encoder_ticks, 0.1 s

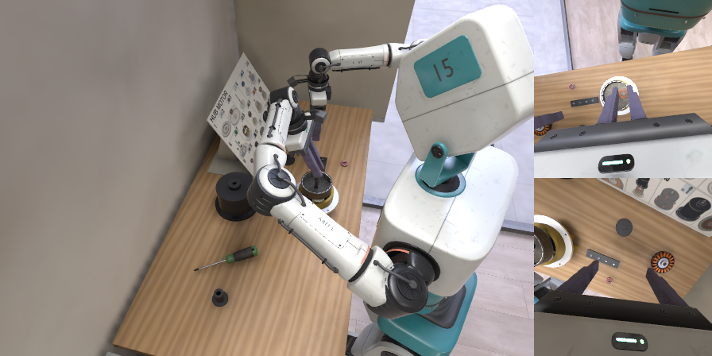R joints 111 45 -110 83 -75 87 0, 526 -290 162, 0 0 -100, 58 -82 0, 112. L joints 111 2 -101 70 137 -91 84, 386 -64 221, -39 -13 -91, -33 94 0, 20. Torso joints 378. Base. Camera 54 625 1052, 40 -52 -75, -82 -57 -4
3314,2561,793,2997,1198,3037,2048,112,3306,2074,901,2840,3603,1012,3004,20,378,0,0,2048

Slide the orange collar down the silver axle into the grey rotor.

3315,2561,794,2996,1198,3037,2047,112,3297,2031,901,2779,3600,1008,3001,0,378,0,0,2048
